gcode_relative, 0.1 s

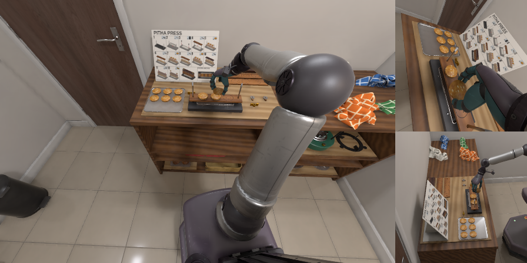R 598 -71 149, 0 0 -100, 84 54 0, 50, tips 15 15 124, 24 80 126, 7 80 125, -10 41 61, -21 40 55. Base. Camera 15 140 600, 60 -10 -80, -17 -98 0

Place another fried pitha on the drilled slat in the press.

G91 G1 X5.7 Y-16.0 Z-11.3 A0.0 B0.0 C0.0 S35.3
